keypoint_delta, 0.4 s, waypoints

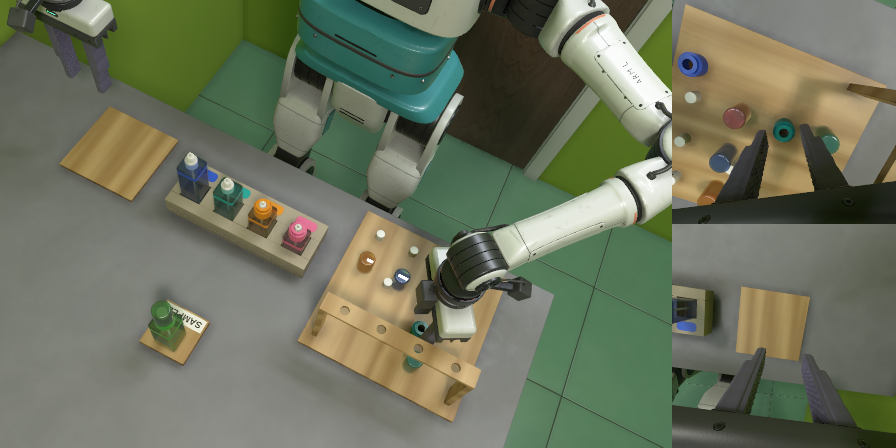R -290 820 666, 0 100 0, -90 0 44, 47. L 270 958 324, 0 100 1, 5 1 -100, 42. Base. Camera 1008, 11 88 46, 99 -13 0

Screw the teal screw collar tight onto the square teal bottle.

R500500500 L499524500500499499501499499 B500500500
